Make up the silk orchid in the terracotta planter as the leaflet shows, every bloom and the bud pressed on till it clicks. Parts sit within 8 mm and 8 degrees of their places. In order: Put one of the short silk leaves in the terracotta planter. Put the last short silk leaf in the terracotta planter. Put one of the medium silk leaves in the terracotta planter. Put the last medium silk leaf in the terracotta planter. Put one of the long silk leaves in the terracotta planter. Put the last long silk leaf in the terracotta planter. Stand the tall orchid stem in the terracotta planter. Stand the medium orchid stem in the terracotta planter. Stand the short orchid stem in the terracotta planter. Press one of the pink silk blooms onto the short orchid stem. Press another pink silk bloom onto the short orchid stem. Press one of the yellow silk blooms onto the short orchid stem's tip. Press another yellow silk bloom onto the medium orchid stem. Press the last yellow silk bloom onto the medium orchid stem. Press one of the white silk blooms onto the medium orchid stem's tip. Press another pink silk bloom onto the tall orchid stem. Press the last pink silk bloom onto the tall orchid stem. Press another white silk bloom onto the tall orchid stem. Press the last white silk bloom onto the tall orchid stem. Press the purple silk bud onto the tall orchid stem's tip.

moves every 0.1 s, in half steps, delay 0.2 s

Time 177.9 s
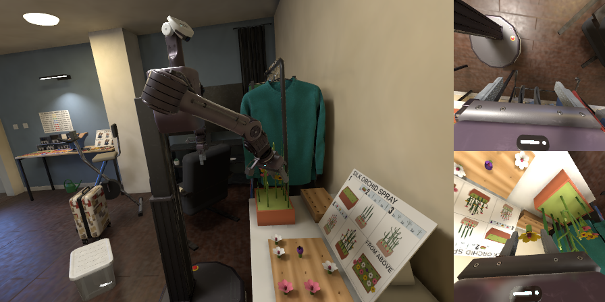C514 R542583462543582538433500574047e463494390 L447604611500600500504500600110e425468643

R474522575500474500500
R482536549500484500500
R490536525500492500500
R495528507
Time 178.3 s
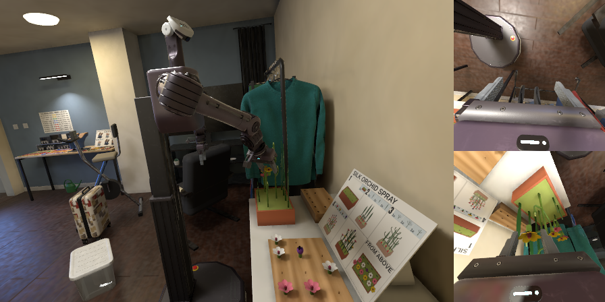C514 R536586481534582546419500559047e473498393 L447604611500600500504500600110e425468643

R495516498
R495506498
hold
hold
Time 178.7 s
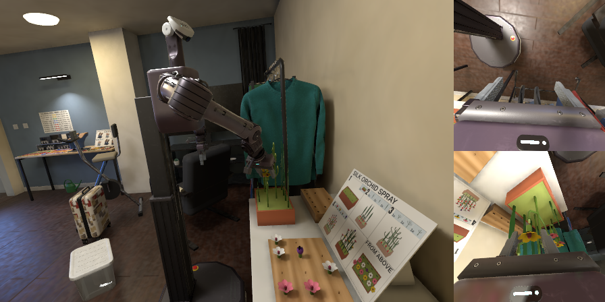C514 R535591483533582547418500557047e474500394 L447604611500600500504500600110e425468643

R500498500
hold
hold
hold
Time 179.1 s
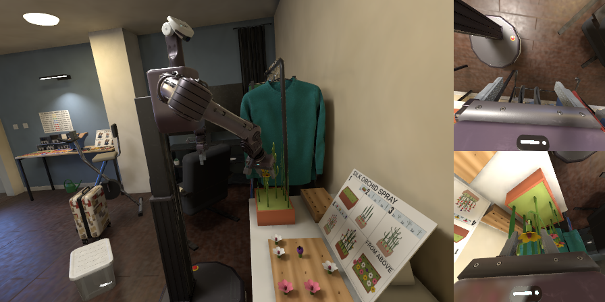C514 R535591483533582547418500557047e475500394 L447604611500600500504500600110e425468643

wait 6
R499500498
hold
hold
R497498499
hold
hold
R496502502
R495504504e508498503
R495506503e508496503
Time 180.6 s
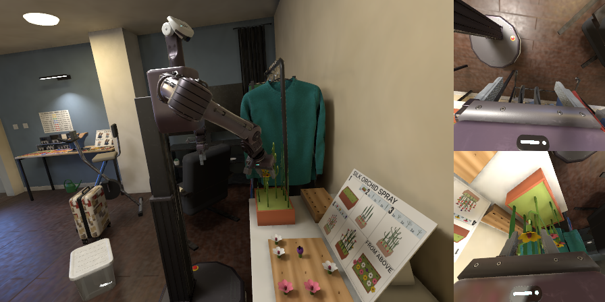C514 R535591483533582547418500557047e475500394 L447604611500600500504500600110e425468643

hold
R497504499
R499504498
R499504498
